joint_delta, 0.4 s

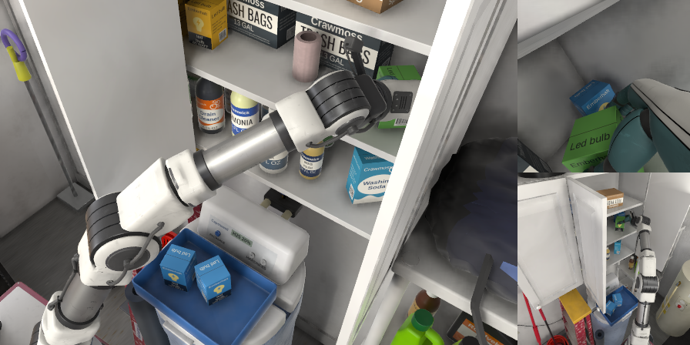R joints 52 23 13 44 22 52 44, 877 -502 1506, 80 33 -50, 37 -93 -1, 66, tips 16 6 124, 21 87 125, 4 86 125, -13 90 121. Camera 168 -639 1991, 59 36 -73, 53 -85 1

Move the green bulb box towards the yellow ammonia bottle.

R498499498489498511506485t499513500i500499501m500494500r500496500
